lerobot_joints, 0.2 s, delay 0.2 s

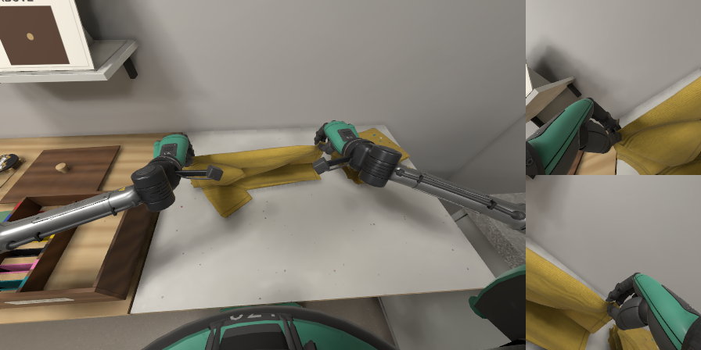R joints 28 67 -48 126 -1 -48 73, 514 -213 980, 50 5 -86, 86 8 50, 0, tips 16 46 121, 24 57 126, 5 56 125, -12 51 122, -28 53 109. L joints 50 57 -73 127 -7 -72 86, 502 161 975, 49 4 -87, -87 -7 -50, 0, tips 16 -41 125, 21 -55 127, 6 -53 126, -13 -47 121, -28 -49 109. Torso joints 322. Base. Head -5 48. Camera 101 -7 1373, 63 -6 -78, -9 -100 0
{"right_j1.pos": 28.3, "right_j2.pos": 66.9, "right_j3.pos": -47.7, "right_j4.pos": 125.5, "right_j5.pos": -0.8, "right_j6.pos": -47.9, "right_j7.pos": 73.2, "right_grip.pos": 0, "right_thumb_x.pos": 15.6, "right_thumb_y.pos": 45.7, "right_thumb_z.pos": 121.5, "right_index_x.pos": 23.7, "right_index_y.pos": 56.8, "right_index_z.pos": 125.7, "right_middle_x.pos": 4.5, "right_middle_y.pos": 55.7, "right_middle_z.pos": 124.8, "right_ring_x.pos": -12.3, "right_ring_y.pos": 50.8, "right_ring_z.pos": 121.8, "right_little_x.pos": -27.7, "right_little_y.pos": 52.8, "right_little_z.pos": 109.5, "left_j1.pos": 49.6, "left_j2.pos": 57.3, "left_j3.pos": -73.5, "left_j4.pos": 126.9, "left_j5.pos": -7.0, "left_j6.pos": -71.9, "left_j7.pos": 85.7, "left_grip.pos": 0, "left_thumb_x.pos": 16.2, "left_thumb_y.pos": -40.6, "left_thumb_z.pos": 124.6, "left_index_x.pos": 21.4, "left_index_y.pos": -55.5, "left_index_z.pos": 127.1, "left_middle_x.pos": 5.9, "left_middle_y.pos": -53.4, "left_middle_z.pos": 126.5, "left_ring_x.pos": -12.6, "left_ring_y.pos": -46.6, "left_ring_z.pos": 121.5, "left_little_x.pos": -27.8, "left_little_y.pos": -48.8, "left_little_z.pos": 109.0, "t1.pos": 321.8, "forward.pos": 0.0, "left.pos": 0.0, "turn_left.pos": 0.0, "pan.pos": -4.9, "tilt.pos": 47.9}

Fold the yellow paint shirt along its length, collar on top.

{"right_j1.pos": 24.0, "right_j2.pos": 69.4, "right_j3.pos": -47.3, "right_j4.pos": 128.1, "right_j5.pos": -5.4, "right_j6.pos": -47.8, "right_j7.pos": 77.5, "right_grip.pos": 0, "right_thumb_x.pos": 19.4, "right_thumb_y.pos": 71.2, "right_thumb_z.pos": 107.4, "right_index_x.pos": 19.8, "right_index_y.pos": 37.8, "right_index_z.pos": 117.3, "right_middle_x.pos": 4.5, "right_middle_y.pos": 47.1, "right_middle_z.pos": 120.5, "right_ring_x.pos": -12.3, "right_ring_y.pos": 50.7, "right_ring_z.pos": 121.8, "right_little_x.pos": -27.7, "right_little_y.pos": 52.7, "right_little_z.pos": 109.5, "left_j1.pos": 47.0, "left_j2.pos": 58.5, "left_j3.pos": -74.5, "left_j4.pos": 129.7, "left_j5.pos": -10.4, "left_j6.pos": -73.5, "left_j7.pos": 87.5, "left_grip.pos": 1, "left_thumb_x.pos": 19.6, "left_thumb_y.pos": -75.7, "left_thumb_z.pos": 106.2, "left_index_x.pos": 18.6, "left_index_y.pos": -30.9, "left_index_z.pos": 116.4, "left_middle_x.pos": 4.4, "left_middle_y.pos": -41.6, "left_middle_z.pos": 120.4, "left_ring_x.pos": -12.6, "left_ring_y.pos": -46.5, "left_ring_z.pos": 121.5, "left_little_x.pos": -27.3, "left_little_y.pos": -49.1, "left_little_z.pos": 108.7, "t1.pos": 321.9, "forward.pos": 0.0, "left.pos": 0.0, "turn_left.pos": 0.0, "pan.pos": -4.9, "tilt.pos": 47.9}
